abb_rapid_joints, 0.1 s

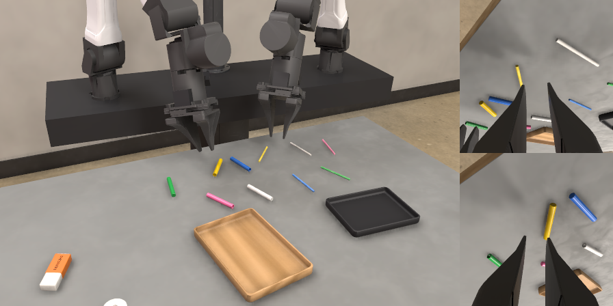R joints 26 8 127 25 98 56, 353 -141 46, 36 3 -93, 49 85 21, 22. L joints 46 19 116 19 93 10, 336 20 40, 35 -28 -89, 57 82 -3, 24. Camera 1084 -347 453, -82 29 -49, 33 95 1
T_ROB_R: MoveAbsJ [26.1,8.3,127.4,24.5,97.7,56.5], vmax, fine, tool0;
T_ROB_R: g_MoveTo 21.9;
T_ROB_L: MoveAbsJ [45.7,19.3,115.7,18.6,93.4,10.4], vmax, fine, tool0;
T_ROB_L: g_MoveTo 23.8;

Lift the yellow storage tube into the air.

T_ROB_R: MoveAbsJ [26.8,10.0,126.4,24.6,98.1,57.5], vmax, fine, tool0;
T_ROB_L: MoveAbsJ [47.0,20.1,116.0,16.3,95.6,7.5], vmax, fine, tool0;
